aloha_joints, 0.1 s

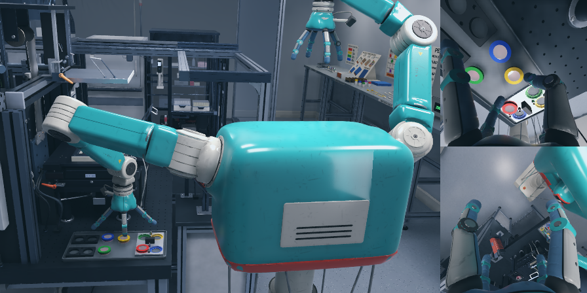R joints 142 52 -82 76 140 -115 -24, 330 -131 617, 0 0 -100, 0 100 0, 126, tips 0 -73 123, 72 0 123, 0 72 123, -72 0 123. L joints 79 88 -114 113 -94 47 43, 351 447 56, 0 -1 -100, 100 5 0, 49, tips 0 31 123, 96 0 109, 0 -31 124, -94 0 110. Torso joints 447. Base. Camera -838 365 740, 93 -17 -32, -17 -99 4
[1.381, 1.533, -1.992, 1.972, -1.639, 0.822, 0.743, 0.38, 0.000, 0.031, 0.123, 0.096, 0.000, 0.109, 0.000, -0.031, 0.124, -0.094, 0.000, 0.110, 2.470, 0.899, -1.430, 1.330, 2.441, -2.016, -0.411, 1.00, 0.000, -0.073, 0.123, 0.072, 0.000, 0.123, 0.000, 0.072, 0.123, -0.072, 0.000, 0.123, 0.447, 0.000, 0.000, 0.000]

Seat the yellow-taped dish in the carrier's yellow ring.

[1.385, 1.525, -1.998, 1.946, -1.622, 0.818, 0.720, 0.38, 0.000, 0.031, 0.123, 0.096, 0.000, 0.109, 0.000, -0.031, 0.124, -0.097, 0.000, 0.108, 2.470, 0.900, -1.430, 1.331, 2.441, -2.015, -0.411, 1.00, 0.000, -0.073, 0.123, 0.072, 0.000, 0.123, 0.000, 0.072, 0.123, -0.072, 0.000, 0.123, 0.447, 0.000, 0.000, -0.001]
